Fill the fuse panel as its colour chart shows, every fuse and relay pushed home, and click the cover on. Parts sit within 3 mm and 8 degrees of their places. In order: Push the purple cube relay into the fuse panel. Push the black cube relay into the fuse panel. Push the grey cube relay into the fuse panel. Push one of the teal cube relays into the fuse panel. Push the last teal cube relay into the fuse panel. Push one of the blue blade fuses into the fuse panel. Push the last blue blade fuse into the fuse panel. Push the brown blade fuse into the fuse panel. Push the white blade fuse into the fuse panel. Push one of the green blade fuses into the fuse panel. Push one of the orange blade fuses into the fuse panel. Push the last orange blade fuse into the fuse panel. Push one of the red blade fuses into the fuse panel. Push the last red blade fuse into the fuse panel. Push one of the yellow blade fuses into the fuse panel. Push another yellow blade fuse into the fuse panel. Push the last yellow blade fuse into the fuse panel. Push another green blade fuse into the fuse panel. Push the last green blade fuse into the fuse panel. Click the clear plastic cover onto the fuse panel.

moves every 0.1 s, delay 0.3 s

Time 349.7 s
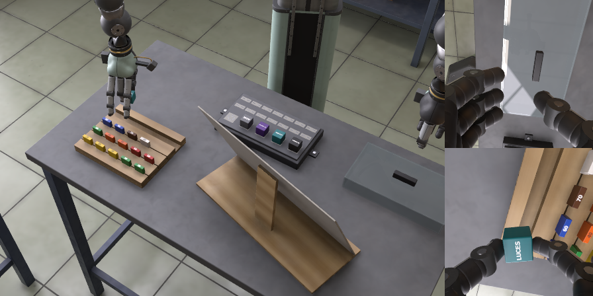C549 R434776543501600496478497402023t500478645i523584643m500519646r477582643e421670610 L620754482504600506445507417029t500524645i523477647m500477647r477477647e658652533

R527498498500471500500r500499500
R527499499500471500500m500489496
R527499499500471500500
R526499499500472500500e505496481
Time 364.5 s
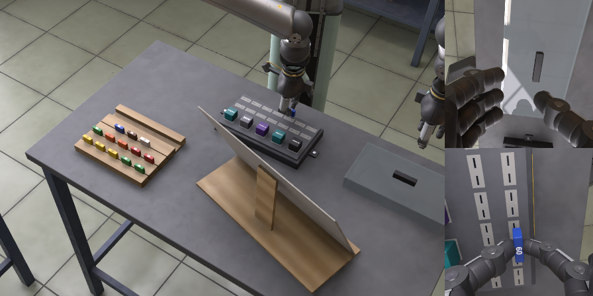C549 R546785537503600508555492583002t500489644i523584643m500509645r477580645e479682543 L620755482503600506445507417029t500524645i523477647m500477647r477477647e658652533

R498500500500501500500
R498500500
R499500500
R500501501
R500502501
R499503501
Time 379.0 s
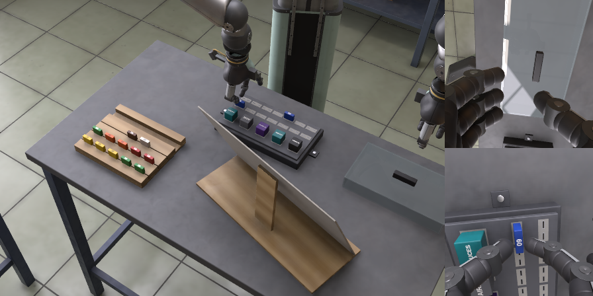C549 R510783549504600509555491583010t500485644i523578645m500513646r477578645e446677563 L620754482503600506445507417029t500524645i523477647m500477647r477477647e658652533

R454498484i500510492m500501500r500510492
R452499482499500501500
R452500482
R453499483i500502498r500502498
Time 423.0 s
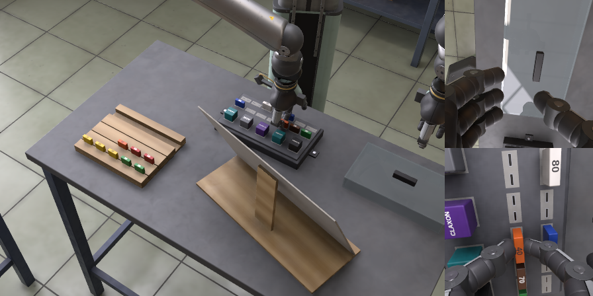C549 R541790530504600508555491583001t500490643i523578645m500509645r477578645e477684544 L620755482503600506445507417029t500524645i523477647m500477647r477477647e658652533

R499501502t500499500m500499500
R499500501m500501500
R499499501
R499498502t500499500
R500496502t500498500m500501500
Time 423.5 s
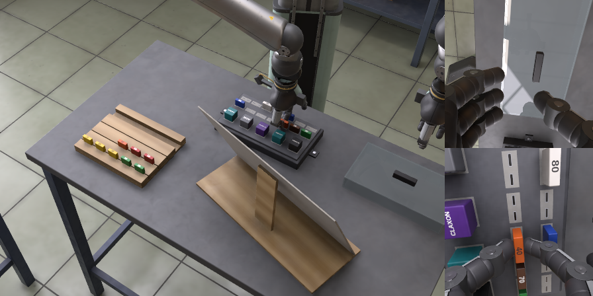C549 R541789530504600508555491583004t500488643i523578645m500510646r477578645e477684544 L620755482503600506445507417029t500524645i523477647m500477647r477477647e658652533

R500490502t500498500
R499484502m500501499e499488498
R492481501
R484481501t500499500i500512493m500502500r500512494
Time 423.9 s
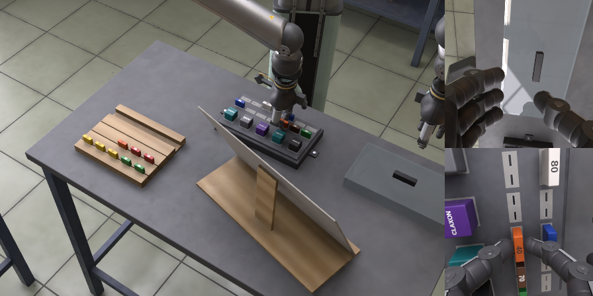C549 R541788530503600508555491583008t500486643i523578645m500512646r477578645e477683544 L620755482503600506445507417029t500524645i523477647m500477647r477477647e658652533

R474485502t500498501i500514492m500503501r500514492
R465490501i500514492r500517489
R456496501t500498501i500513491m500502501r500515489
R451499500t500498501i500512491
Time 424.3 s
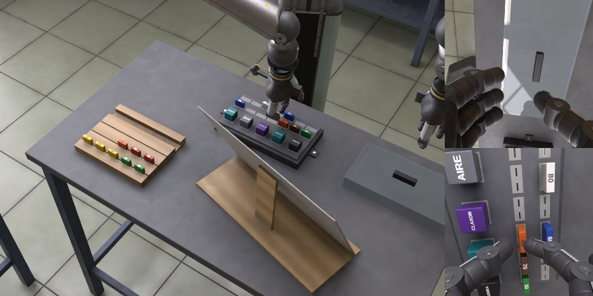C549 R537781530503600508555491583010t500485643i523583643m500513645r477583643e473678545 L620755482503600506445507417029t500524645i523477647m500477647r477477647e658652533

R449499499r500507494
R450499498e471491521
R450499497i500502498r500502498
R450499496i500501499
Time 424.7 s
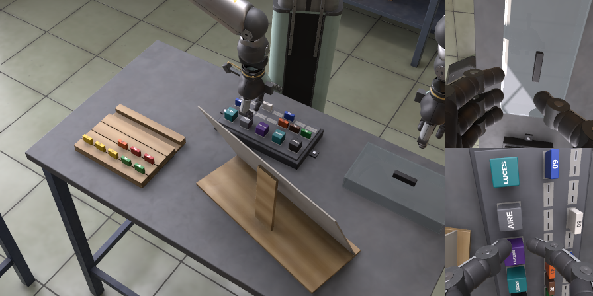C549 R517779529504600508555491583014t500483644i523599632m500515647r477600631e458675553 L620755482503600506445507417029t500524645i523477647m500477647r477477647e658652533

R450500496
R451500495
R450499493
R450498493
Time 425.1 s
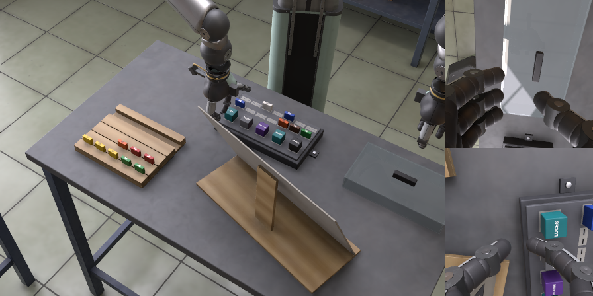C549 R495779527504600508555491583014t500483645i523602630m500515647r477602629e445672563 L620754482503600506445507417029t500524645i523477647m500477647r477477647e658652533

R451499492499500501500e491494513
R451499491
R452499490
R452499490
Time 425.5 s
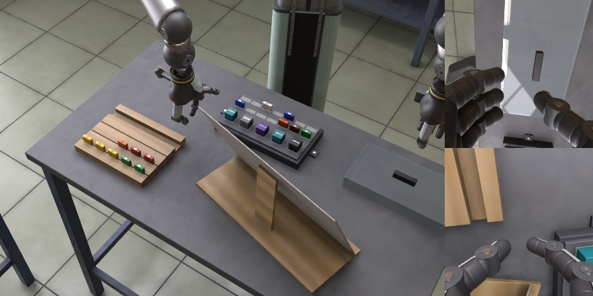C549 R473779524504600508555491583014t500483645i523602629m500515647r477602629e438670572 L620754482503600506445507417029t500524645i523477647m500477647r477477647e658652533

R452499488
R452499488
R457502489
R465506490
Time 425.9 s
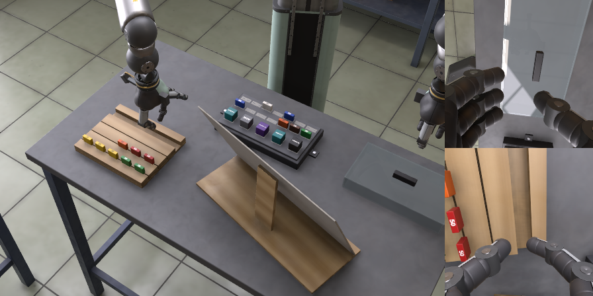C549 R455779520504600508555491583015t500483645i523602629m500515647r477602629e435669576 L620755482504600506445507417029t500524645i523477647m500477647r477477647e658652533

R474512492
R482516495
R492511498
hold
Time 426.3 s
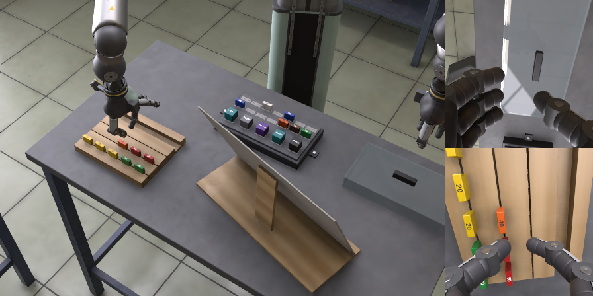C549 R436781514504600508555491583015t500483645i523602629m500515647r477602629e437671573 L620754482504600506445507417029t500524645i523477647m500477647r477477647e658652533

R501499501
hold
hold
hold
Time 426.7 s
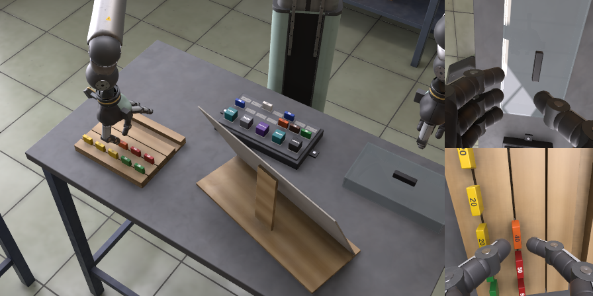C549 R431786512503600508555491583015t500483645i523602629m500515647r477602629e439674570 L620755482504600506445507417029t500524645i523477647m500477647r477477647e658652533

hold
hold
R503499502
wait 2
R501498501
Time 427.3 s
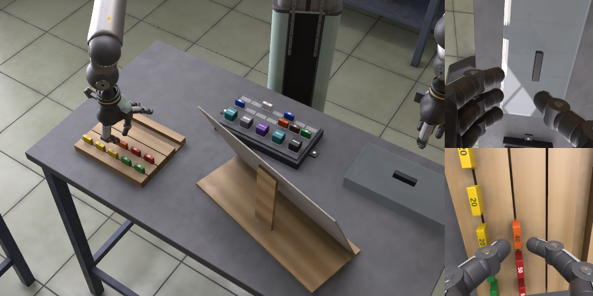C549 R431786512503600508555492583015t500483645i523602629m500515647r477602629e439674570 L620755482504600506445507417029t500524645i523477647m500477647r477477647e658652533

hold
R500501501
R500507501499499500500
R500510501
R500511501
R501508500t500503500m500497500
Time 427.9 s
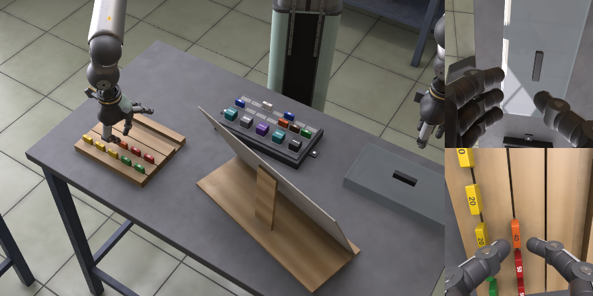C549 R431786512503600508555492583015t500483645i523602629m500515647r477602629e439674570 L620754482504600506445507417029t500524645i523477647m500477647r477477647e658652533

R502505501t500505500m500495500
R501501501
Rt500502499m500496498
Rt500510496i500496503m500484493r500498502
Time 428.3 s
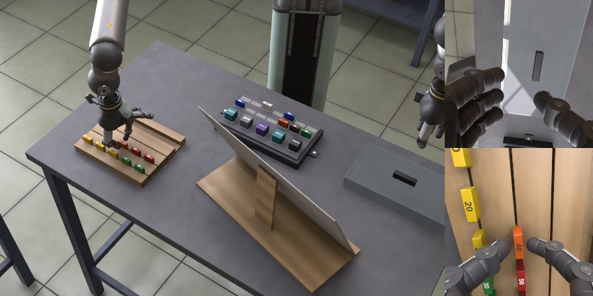C549 R431791512503600507555492583015t500483645i523602629m500515647r477602629e440677569 L620754482504600506445507417029t500524645i523477647m500477647r477477647e658652533

Rt500517492i500494505m500474486r500496504
Rt500520490i500494505m500471484r500494505
Rt500520490i500494505r500494505
R501496501t500519491i500494505m500474485r500494505
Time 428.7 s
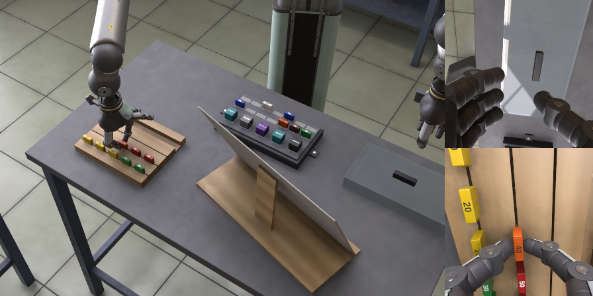C549 R431792512503600507555492583005t500487644i523602630m500510646r477602629e441678569 L620754482504600506445507417029t500524645i523477647m500477647r477477647e658652533

R501490501t500517492i500493505m500475486r500493505
R501484502i500493504m500475487r500493505
R501479502t500516492i500494504m500476487r500493504e498487499
R505477503t500515493i500493504m500477488r500493504
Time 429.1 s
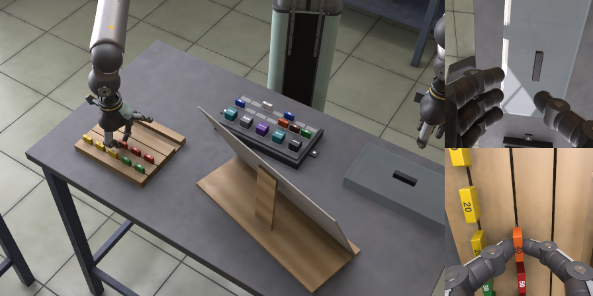C549 R431791512503600507555492583002t500488644i523595636m500509645r477596635e440677569 L620755482504600506445507417029t500524645i523477647m500477647r477477647e658652533

R511475505i500493504r500493504
R519478509i500495502m500478489r500493504
R528483513t500514493i500496502r500493504
R537491516i500497501m500479489
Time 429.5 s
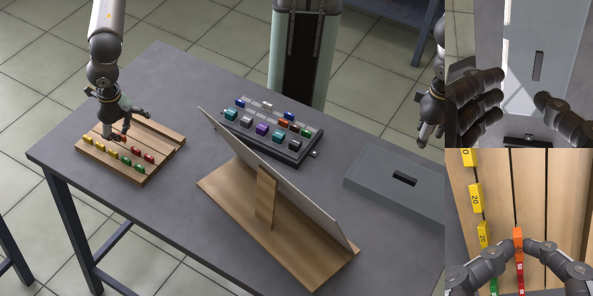C549 R431784512503600507555492583003t500488644i523588640m500509645r477588640e438672571 L620754482504600506445507417029t500524645i523477647m500477647r477477647e658652533

R544496519i500496502
R547498520t500514494
R547499520
R547500520e502500495
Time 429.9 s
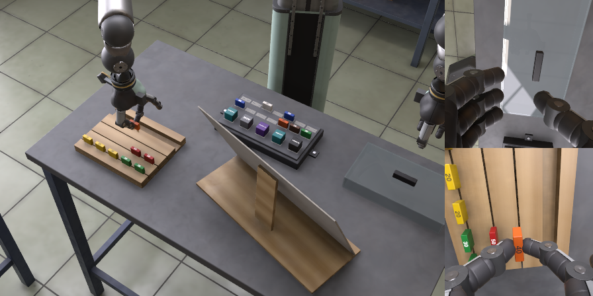C549 R443776517503600507555493583003t500488644i523581644m500509646r477580644e434668577 L620754482504600506445507417029t500524645i523477647m500477647r477477647e658652533

R547500521e504499492
R547499520t500513494m500480490
R547499520
R547500521501500500500
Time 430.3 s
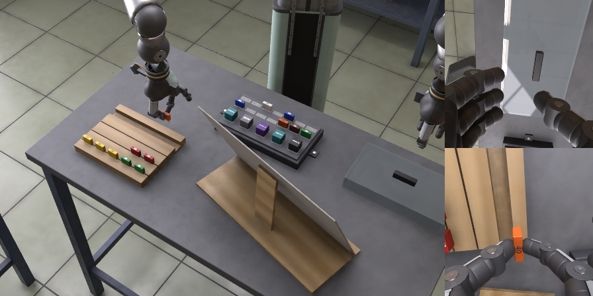C549 R461776525503600507555493583003t500488644i523578645m500509646r477579645e433668579 L620754482503600506445507417029t500524645i523477647m500477647r477477647e658652533

R547500521m500481491
R546499520
R547499520e518504478
R547500520t500512494e520503476
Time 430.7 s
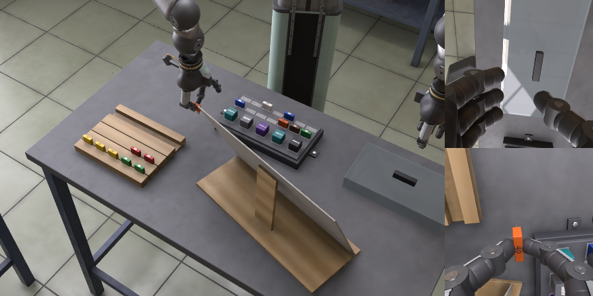C549 R483776534502600507555493584003t500488644i523578645m500509646r477579645e435669575 L620754482504600506445507417029t500524645i523477647m500477647r477477647e658652533

R547500520m500482491e524505474
R544501520t500519490i500502499m500472484r500501499
R539502517t500525486m500464476
R530507515501500499500t500525485i500501499m500463475r500500499
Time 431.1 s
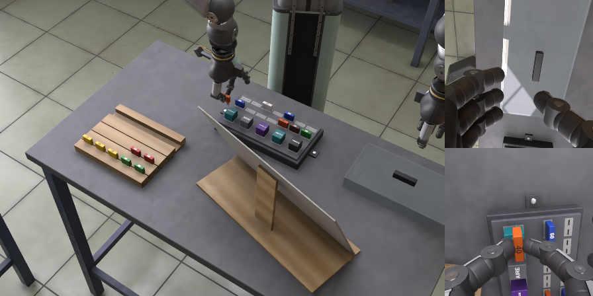C549 R504776543502600507555493583003t500488644i523578645m500509646r477579645e443671566 L620754482503600506445507417029t500524645i523477647m500477647r477477647e658651533

R522510510t500526485r500499500
R513513506t500525485i500499500
R505515503
R500512502
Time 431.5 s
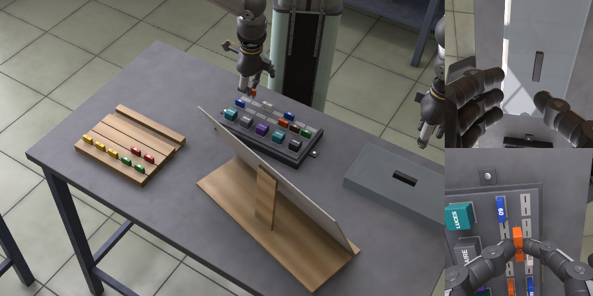C549 R520778550503600508555492583002t500489644i523579645m500509645r477579644e453675556 L620755482503600506445507417029t500524645i523477647m500477647r477477647e658652533

R499506501
hold
hold
hold
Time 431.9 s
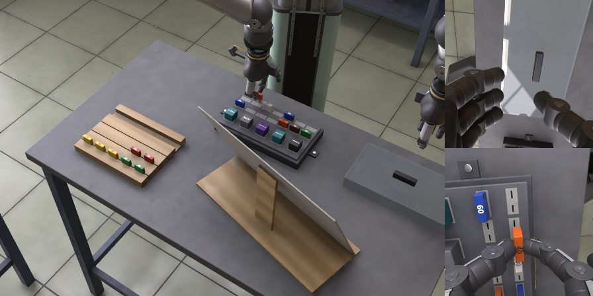C549 R524783551503600508555491583002t500489643i523578645m500509646r477578645e456679555 L620755482503600506445507417029t500524645i523477647m500477647r477477647e658652533

hold
hold
R499499501
R498499501
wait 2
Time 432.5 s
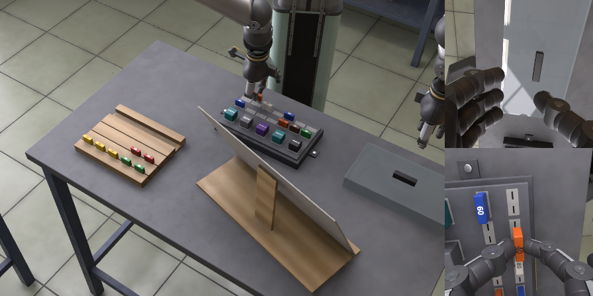C549 R524784551503600508555491583002t500489643i523578645m500509646r477578645e456680555 L620755482503600506445507417029t500524645i523477647m500477647r477477647e658652533

hold
R500500501
R500501501500501500500
R500502501
R500503501
R500505501
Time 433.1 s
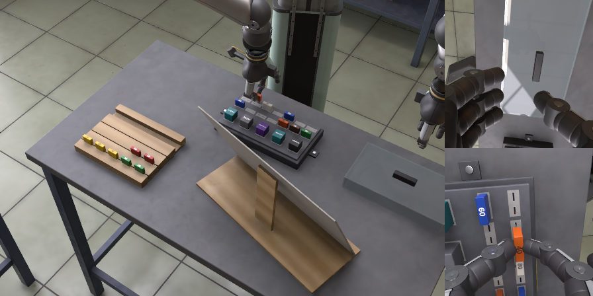C549 R523784551503600508554491583002t500489643i523578645m500509646r477578645e456680555 L620755482503600506445507417029t500524645i523477647m500477647r477477647e658652533

R500505501
R500504501
R500504501
R500504501
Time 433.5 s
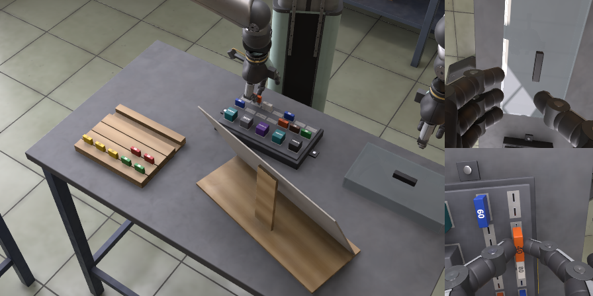C549 R523785551503600508555491583002t500489643i523578645m500509646r477578645e456681555 L620755482503600506445507417029t500524645i523477647m500477647r477477647e658652533

hold
R499502501
hold
hold
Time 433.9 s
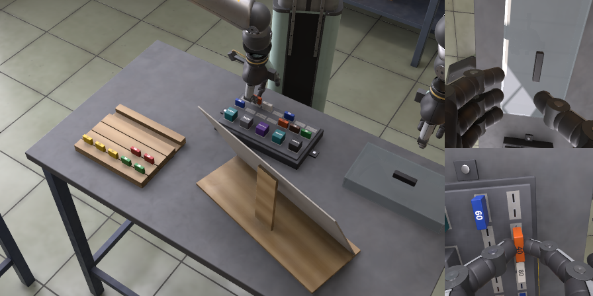C549 R524787551503600508555491583002t500490643i523578645m500509645r477578645e456682555 L620754482503600506445507417029t500524645i523477647m500477647r477477647e658652533

R500504501
R500506501
R499508501
R499509501
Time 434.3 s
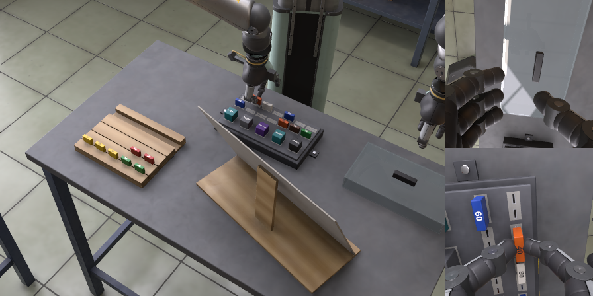C549 R524787551504600508555491583002t500490643i523578645m500509645r477578645e456682555 L620755482503600506445507417029t500524645i523477647m500477647r477477647e658652533

R499509501
R500507501
Rt500524487m500462474
Rt500518491m500469483
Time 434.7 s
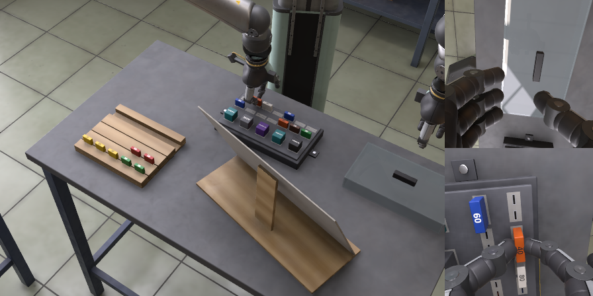C549 R524789551503600508555491583001t500490643i523578645m500509645r477578645e457683555 L620755482503600506445507417029t500524645i523477647m500477647r477477647e658652533

R500504501t500506498m500488496
R500501501t500499500m500500501e501499499
R500500501e502497498
R500499502t500499500m500500499
R500498502m500500499
R500496502t500498500m500501499
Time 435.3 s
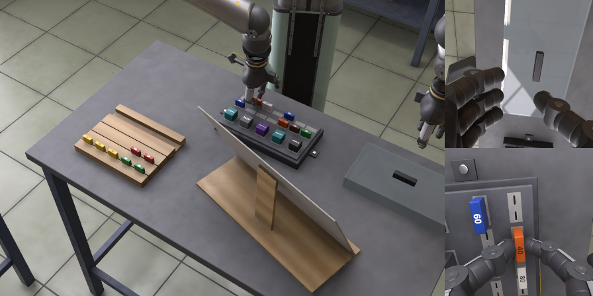C549 R523789551504600508555491583004t500489643i523578645m500511646r477578645e457683555 L620755482503600506445507417029t500524645i523477647m500477647r477477647e658652533

R500490501
R499484501t500499499
R494482498i500502499m500501500r500502499
R486481493t500498500i500512494m500502500r500512494
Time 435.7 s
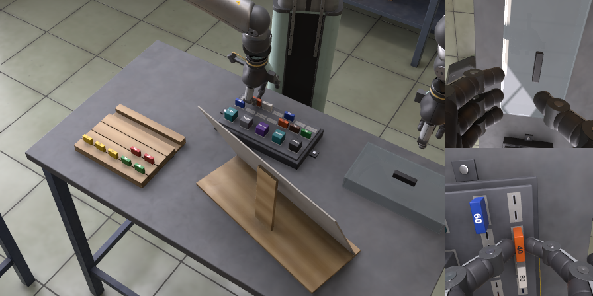C549 R523789551503600508555491583007t500488643i523578645m500512646r477578645e457682555 L620755482503600506445507417029t500524645i523477647m500477647r477477647e658652533

R476485488t500497502i500514492m500502501r500517491
R468491484i500517490m500502501r500514492
R460495480i500514490r500512491
R455498477t500498501i500511492m500501500r500508494
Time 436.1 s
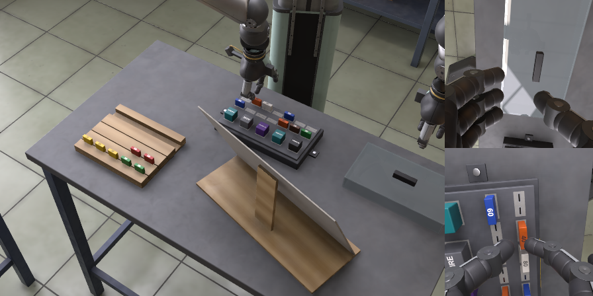C549 R521781550503600508555491583009t500486643i523581643m500513646r477581643e453677556 L620755482503600506445507417029t500524645i523477647m500477647r477477647e658652533

R453499476r500507494e483490517
R453499476t500499500r500505496
R454499475i500501499
R454500476
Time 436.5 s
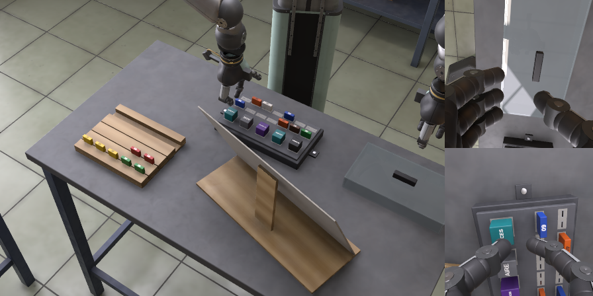C549 R504779541504600508555491583014t500483645i523599632m500515647r477598633e444673565 L620754482503600506445507417029t500524645i523477647m500477647r477477647e658652533

R454499476
R454499476
R453499476499500501500
R454499476
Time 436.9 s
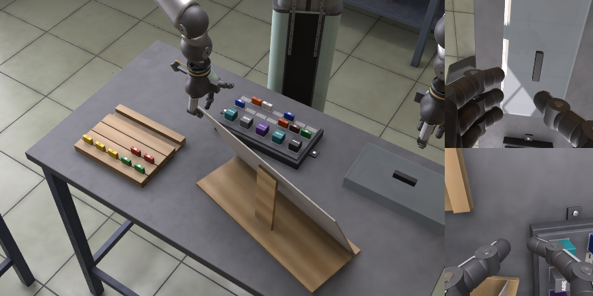C549 R484779530504600509555491583015t500482645i523602630m500516646r477603629e438670571 L620755482503600506445507417029t500524645i523477647m500477647r477477647e658652533

R454498476e506498492
R455499476e510498487
R460502479
R465506482
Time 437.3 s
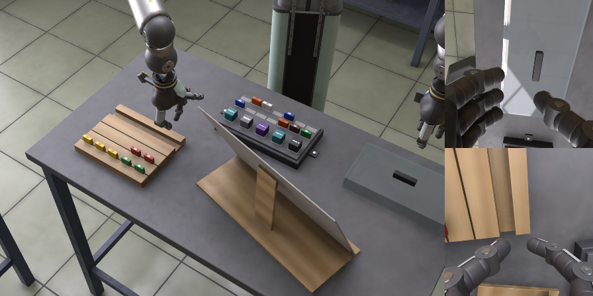C549 R466779520503600508555491583015t500482645i523602629m500516646r477603629e437669572 L620754482503600506445507417029t500524645i523477647m500477647r477477647e658652533

R474512487
R483516491
R493511497
R499503500
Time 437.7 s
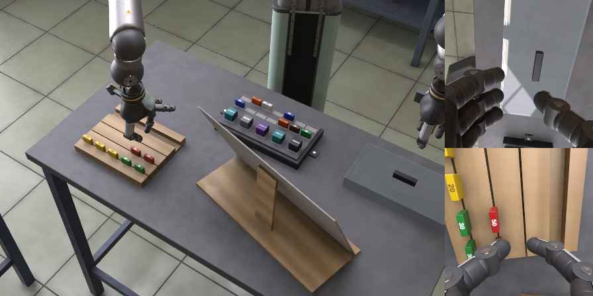C549 R445781509504600508555491583015t500482645i523602629m500516646r477603629e441670567 L620755482504600506445507417029t500524645i523477647m500477647r477477647e658652533

hold
hold
hold
hold
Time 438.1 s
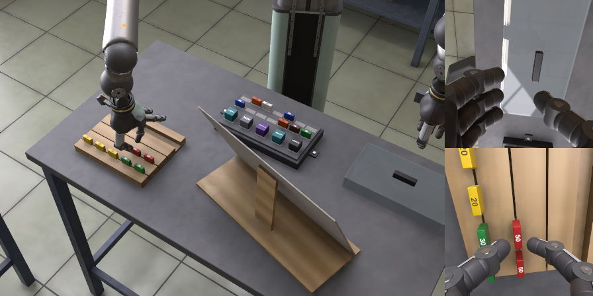C549 R440786506503600508555491583015t500482645i523602629m500516646r477603629e444674564 L620755482504600506445507417029t500524645i523477647m500477647r477477647e658652533

hold
hold
R502504502499499500500
R502509502
R502512502
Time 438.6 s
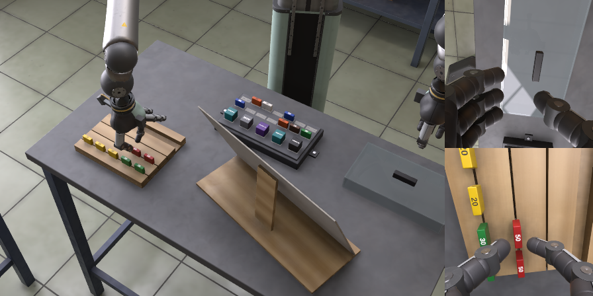C549 R440786506503600508555492583015t500482645i523602629m500516646r477603629e444674564 L620755482503600506445507417029t500524645i523477647m500477647r477477647e658652533

R502511501t500502500m500499500
R501508501t500505500m500495500
R500504501
Rt500505500m500495500
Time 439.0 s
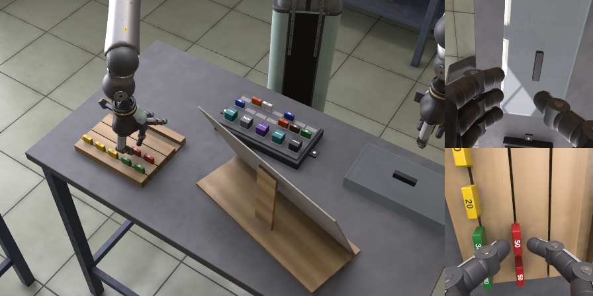C549 R441790506503600507555492583015t500482645i523602629m500516646r477603629e445676564 L620754482504600506445507417029t500524645i523477647m500477647r477477647e658652533

Rt500507498i500499501m500490496r500499501
Rt500515493i500494505m500478489r500496503
Rt500518491m500472484r500493506
Rt500515493i500494505m500477488r500493505
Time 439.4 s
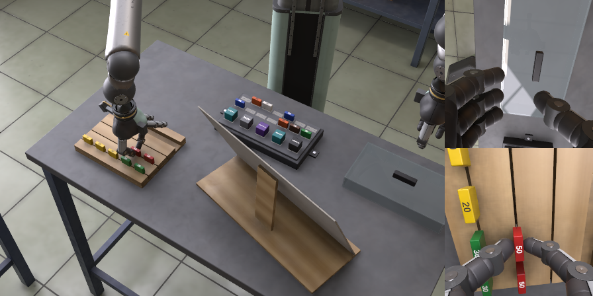C549 R441792506503600507555492583007t500487645i523602629m500511647r477603629e446678563 L620755482504600506445507417029t500524645i523477647m500477647r477477647e658652533

R501498501i500494505m500478489r500494505
R501493502t500513494i500493505m500480490r500494505
R501487502i500493505r500493504
R501481502i500494504m500481491r500494504
